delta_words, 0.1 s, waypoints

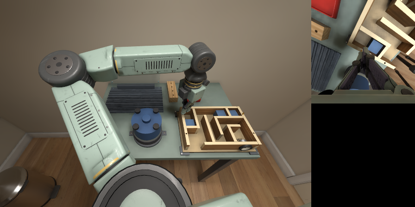R 133 429 342, 0 100 -1, 51 -1 -86, 0. Base. Head -14 49. Camera 543, 0 75 66, 100 0 0

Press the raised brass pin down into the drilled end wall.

R down 18 tipaway 0 B500500500 E503501
